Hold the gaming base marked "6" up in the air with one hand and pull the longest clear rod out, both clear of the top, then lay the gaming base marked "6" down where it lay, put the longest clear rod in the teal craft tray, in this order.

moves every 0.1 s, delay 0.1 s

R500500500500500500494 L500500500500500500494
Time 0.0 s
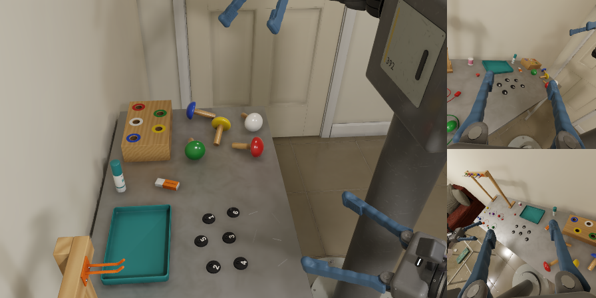C540 R508582448450558436433520571124e534586561 L537629354426518564560477576124e662645331

R498508498500498501500 L496504506498501499500
R496520495501496501483 L491511515494502496484
R492536492502492502500 L483519526490504493500
R490548489503489502487 L478525535487505491489
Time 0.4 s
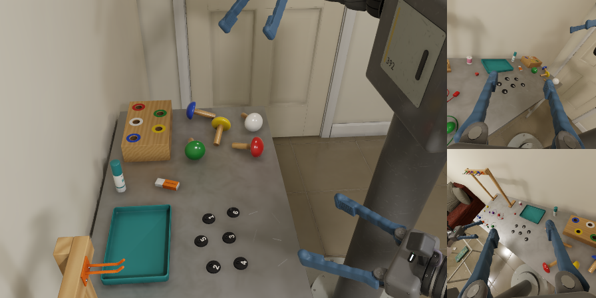C540 R508586447451558435431519569107e535588562 L535631357427523565561478576108e661645329

R488556488503488503500 L474529540484505490500
R488559487503487503489 L473531543483505489490e450484454
R488560487503487504500 L473531543483506489500e438485456
R488560487503487504490 L473531543483506489489e427487461
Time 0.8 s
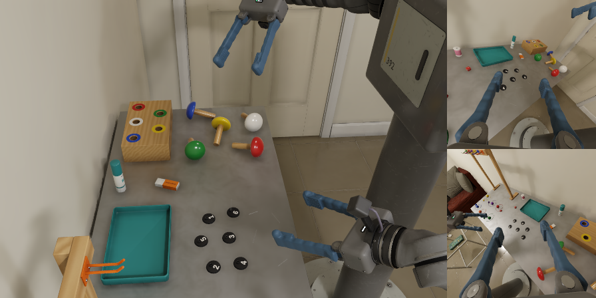C540 R503606442459560431420514559087e538600563 L526642372436543563564485575087e649640315

R488559487503487504500 L473530541483506489500e419494473
R488558488503487503500 L474530540483505489500e415504489
R488558488503488503490 L473530539483505489490e412511504
R488558488503488503500 L473530541483505489500e410513515
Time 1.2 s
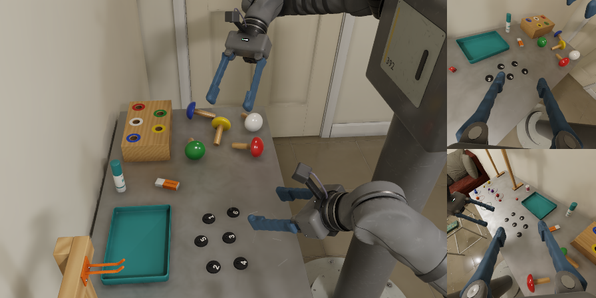C540 R499626438468561427411508546072e542610562 L517653387447563557568492573071e622638306

R488559487503487504489 L472529542483506489489e410511523
R487559487504487504500 L473529542483506489500
R488555488503488503493 L475527539484506490494
R490548490503490503500 L479524534486505491500e433492527
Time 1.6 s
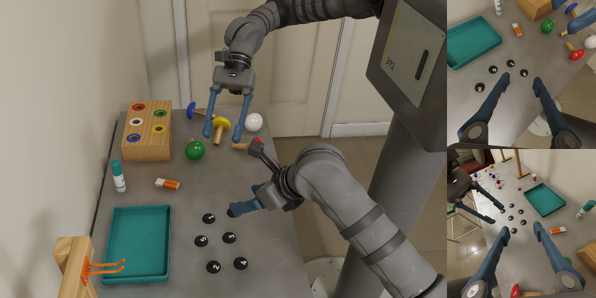C540 R495647433477563426405503531052e542618558 L508663402460579545572497569052e590642313

R493534493502493502500 L485517524490503494500e452488518
R496519496 L492509513e473490508
hold
hold
